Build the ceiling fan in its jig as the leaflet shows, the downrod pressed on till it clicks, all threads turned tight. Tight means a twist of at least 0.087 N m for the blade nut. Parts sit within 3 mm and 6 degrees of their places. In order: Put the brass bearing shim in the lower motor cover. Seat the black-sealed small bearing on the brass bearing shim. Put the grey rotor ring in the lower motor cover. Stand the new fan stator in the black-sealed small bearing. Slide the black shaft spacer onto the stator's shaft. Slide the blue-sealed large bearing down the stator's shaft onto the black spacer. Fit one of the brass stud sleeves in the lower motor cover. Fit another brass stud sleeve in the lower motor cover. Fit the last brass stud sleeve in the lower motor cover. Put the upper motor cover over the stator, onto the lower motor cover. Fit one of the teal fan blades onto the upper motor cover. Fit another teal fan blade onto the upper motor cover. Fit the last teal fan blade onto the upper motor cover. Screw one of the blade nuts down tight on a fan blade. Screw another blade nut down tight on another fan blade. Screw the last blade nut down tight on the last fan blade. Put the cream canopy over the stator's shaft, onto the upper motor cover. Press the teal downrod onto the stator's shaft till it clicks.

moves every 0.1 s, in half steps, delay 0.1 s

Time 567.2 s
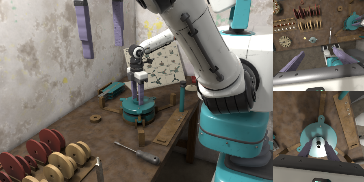C524 R500637511500600500550500413053e567548536 L480539397500600500546500589128e509497333

hold
hold
R500500500
R500502500
R500504500
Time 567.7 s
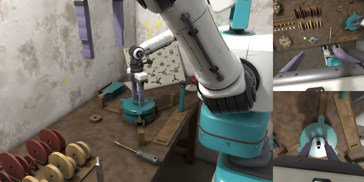C524 R500638511500600500550500413053e567548536 L480539397500600500546500589128e509497333

R500504500
hold
hold
hold
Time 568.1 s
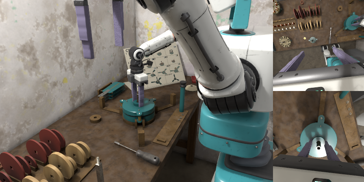C524 R499639512500600500550500413053e567549536 L480539397500600500546500589128e509497333

hold
R500498500
R500502500
R502510500
R502516500
R502524500
R500524500
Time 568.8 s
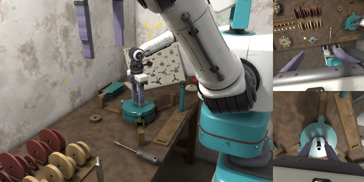C524 R500641512500600500550500413054e566550536 L480539397500600500546500589128e509497332

R500520500
hold
hold
R502514500
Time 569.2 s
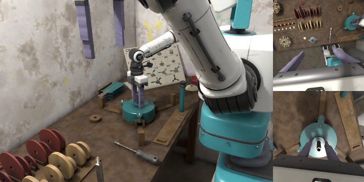C524 R500641512500600500550500413053e566550536 L481539397500600500546500589128e509497332

R502508500
R500502500
R500498500
R500496500
hold
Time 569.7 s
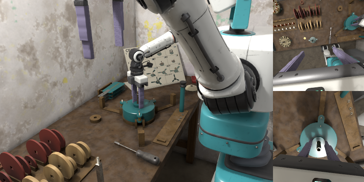C524 R500641512500600500550500413053e566550536 L480539397500600500546500589128e509497333

hold
R500498500500500500517
hold
hold
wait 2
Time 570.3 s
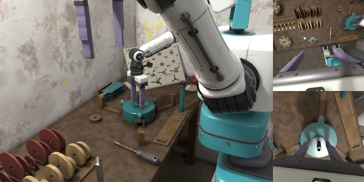C524 R500641512500600500550500413070e566550536 L480539397500600500546500589128e509497333

hold
hold
hold
R502502500
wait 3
R500490498
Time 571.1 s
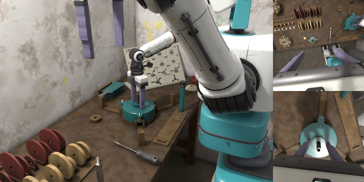C524 R500641512500600500550500413070e567550536 L480539397500600500546500589128e509497333

R500474498
R500452500
R500434502
R500426500
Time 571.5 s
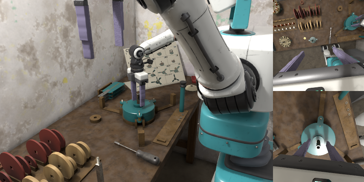C524 R500633512500600500550500413070e568546537 L480539397500600500546500589128e509497333

R500428498
R500446500
R500468502
R500486500e500486498
